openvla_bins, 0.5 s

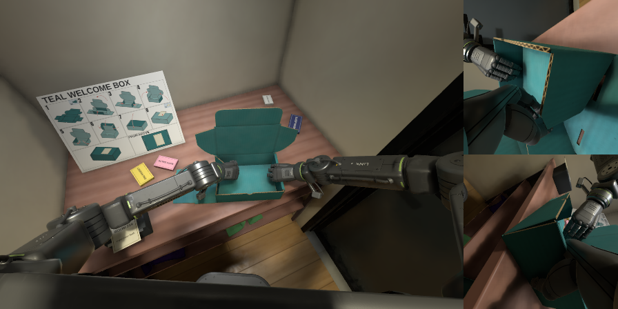R 172 87 754, -3 14 99, -100 5 -4, 3, tips 13 33 103, 17 49 104, 4 49 104, -11 50 102, -23 51 91. L -18 61 747, -14 -15 98, -98 -14 -16, 4, tips 18 -33 103, 18 -53 105, 3 -46 103, -10 -42 100, -23 -47 92. Base. Head 3 54. Camera 1505, 0 -58 -81

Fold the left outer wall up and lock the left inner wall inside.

129 128 128 128 128 128 0 128 128 128 128 128 128 128 128 128 128 128 128 128 128 128 148 114 136 128 133 171 154 123 153 129 128 118 128 128 113 130 127 110 130 128 113 128 128 128 128 128 128
